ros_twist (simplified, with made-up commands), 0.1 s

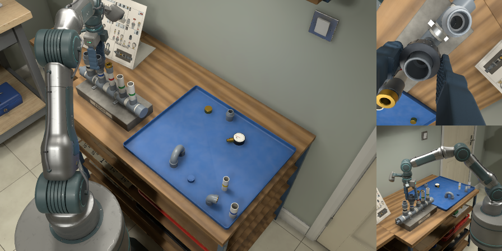R 526 417 204, -1 1 -100, 89 46 0, 55. Base. Camera -138 -607 1209, 48 40 -78, 65 -76 1

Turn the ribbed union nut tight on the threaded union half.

twist: {linear: {x: 0.004, y: -0.027, z: -0.001}, angular: {x: 0.02, y: 0.01, z: -0.95}}
gripper: {position: 0.054}
cmd_vel: {linear: {x: 0.000, y: 0.000}, angular: {z: 0.00}}
